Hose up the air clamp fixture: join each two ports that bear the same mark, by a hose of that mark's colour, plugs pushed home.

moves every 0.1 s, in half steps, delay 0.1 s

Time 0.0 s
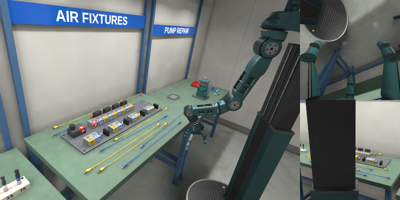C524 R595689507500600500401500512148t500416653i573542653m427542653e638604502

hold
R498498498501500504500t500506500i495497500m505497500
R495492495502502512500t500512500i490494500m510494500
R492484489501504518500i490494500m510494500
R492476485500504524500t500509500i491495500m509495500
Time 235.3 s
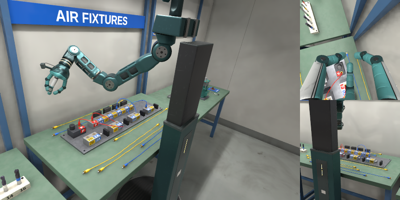C524 R378610483458589482483512598026t500479653i519511652m482511652e454596508

R500542500e500544502
R500542500e500546502
R500546502e500548502
R500544500e500546502
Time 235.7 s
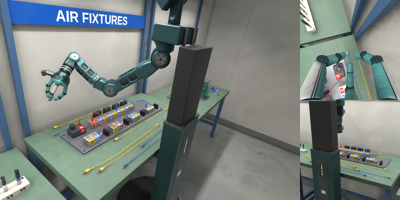C524 R378619483458589482483512598026t500479653i519511652m482511652e454605508

R500544500e500546500
R500544500e500546500
R500546500e502548502
R500546500e502546502
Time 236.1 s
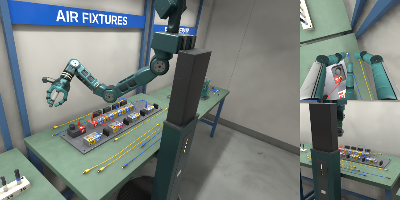C524 R378629483458589482483512598026t500479653i519511652m482511652e454615508

R500540500e500542500
R500530500e496538501
R502518500e496524501
hold
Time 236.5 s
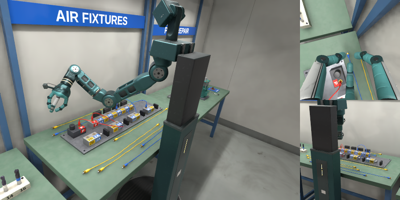C524 R378637483458589482483512598026t500479653i519511652m482511652e454624508

hold
R500500500
hold
hold
R492506501500498500500t500499500m499500500
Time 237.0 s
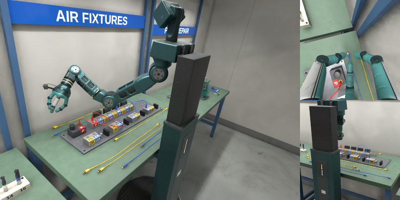C524 R378637483458589482483512598026t500479653i519511652m482511652e454625508

R488518502502498500500
R493552505
R503586506
R515604508498500502500
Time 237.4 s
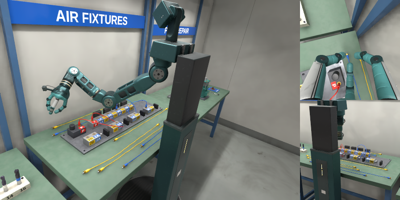C524 R376641483458589482482511598027t500478653i519511652m481511652e454626508

R521602507
R517588506498500502500
R508572501498500502500
R500552498
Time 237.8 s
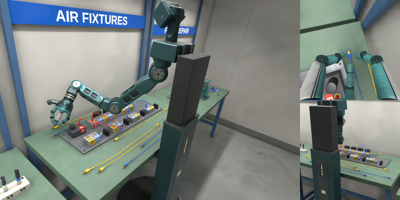C524 R380662485457588481482512598027t500478653i518511652m481511652e463635509

R498534498
R498516500
R500508500
hold
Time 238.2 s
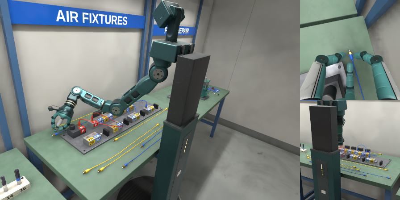C524 R379670484457588481482512598027t500478653i518511652m481511652e465637509

hold
hold
R498510498
R495518497
R495524497500502498500
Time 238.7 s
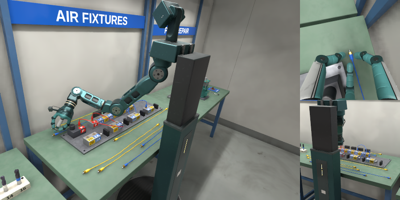C524 R379671484457588481482512598027t500478653i518511652m481511652e465637509

R496522499
R498522498
R498518500
R494512503
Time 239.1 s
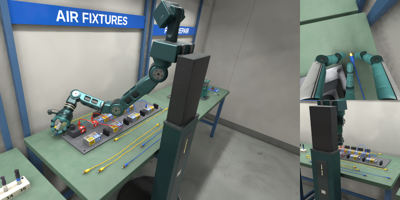C524 R378676484457588481483513598027t500478653i518511652m481511652e465637508

R491504507
R487500510
R484498513
R484498513
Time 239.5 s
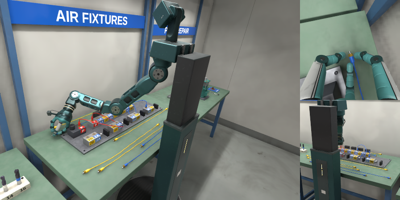C524 R377677485457588481483513598027t500478653i518511652m481511652e464636509

R484500513
R484500513
R484500513
R484500513
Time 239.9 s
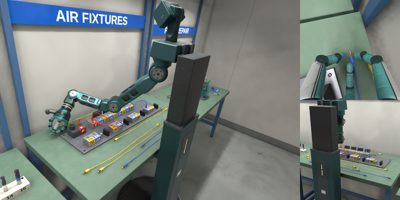C524 R373677488457588481483513598027t500478653i518511652m481511652e460632510

R486498512
R493488507
R500476500
R508462499
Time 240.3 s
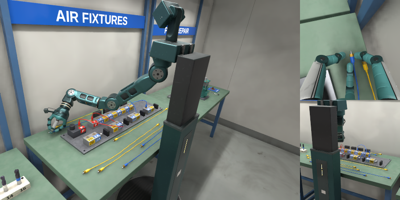C524 R370676490457588481483513598027t500478653i518511652m481511652e458630511

R512456502
R508468503
hold
hold
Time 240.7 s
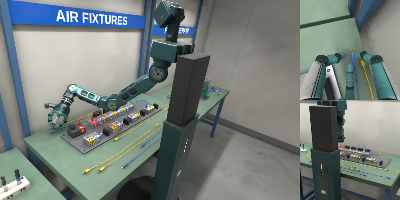C524 R372669490457588481483512598027t500478653i518511652m481511652e459631512

R500500500t500501500
hold
hold
hold
R490474501503496504500
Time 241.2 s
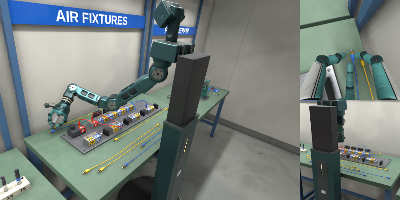C524 R372668490457588481483513598026t500479653i518511652m481511652e458630512

R478446503507490507500
R463416508513480518500m501500500
R457404510516468528500
R466416515518454542500
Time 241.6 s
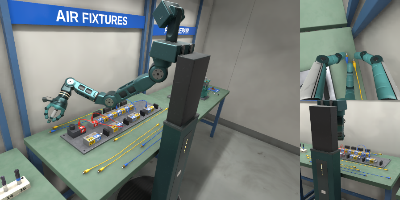C524 R366656491451585482472504596026t500479653i518511652m481511652e454626512

R483446519520444552500
R507492523518440554500
R530532526517440550500
R552574525514446540500
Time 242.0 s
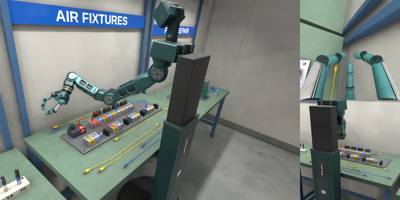C524 R364647495433567468440477577026t500479653i518511652m482511652e453623516

R562598521511458531500
R552598513507472519500
R533582503505484509500
R512558496503492504500
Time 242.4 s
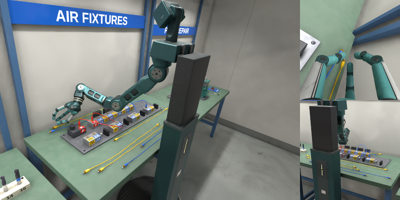C524 R375666498431556454428459557026t500479653i518511652m482511652e465635519

R497540496
R493520497
R498508498
hold
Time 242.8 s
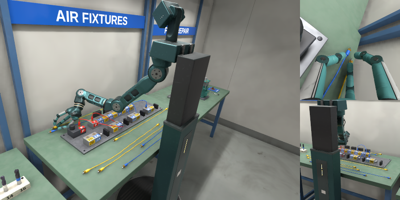C524 R375673497432556453428458555026t500479653i518511652m482511652e466636519

R500500500
hold
hold
R484508490500504500500
R471518480498508500500
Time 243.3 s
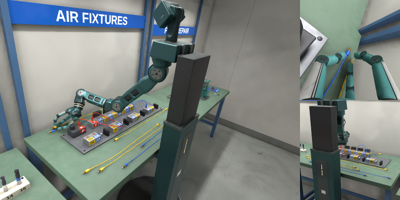C524 R375673497432556453428458555026t500479653i518511652m482511652e466636519

R470524478
R477522483
R487516492
R493508497t500503500i498499500m502499500
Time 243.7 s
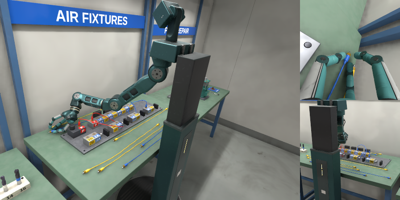C524 R369678493430556455430459558025t500479653i518511652m482510652e462633517

R498506500t500505500i496498500m504498500
R500506500
Rt500505500i496497500m504498500
R502504502t500501500i498499500m501499500
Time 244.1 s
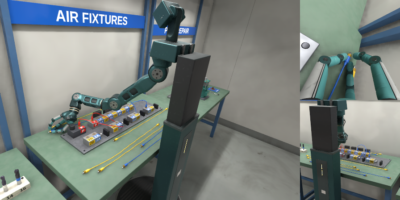C524 R369678493430555455430459558017t500484652i515509652m486508652e461632517

R502504502t500502499i496498498m503498499
Rt500505497i493496496m507496496
Rt500507496i491495494m510494494
Ri493496496m509495495
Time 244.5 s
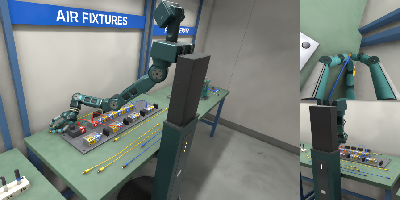C524 R369679493430555455430458558010t500486652i510506650m487507651e461632517

R500500500t500507497i495497498m509495496
R500494500
R500482500
R500470500t500505498i503502501m505497497
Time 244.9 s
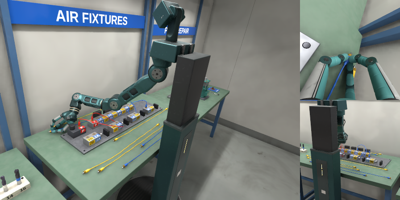C524 R369678493430556455430459558005t500486652i504502647m488507651e461633517

R500464500t500502499i506503503m503498499
R500464500
R500470500m503498499
R500478500t500503499
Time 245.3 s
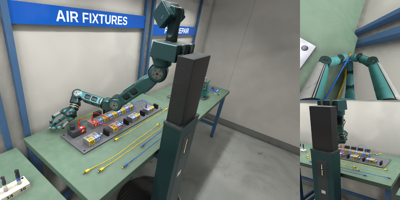C524 R369671493430556455430459558010t500486652i509505650m487508652e462633517

hold
R500496500
hold
hold
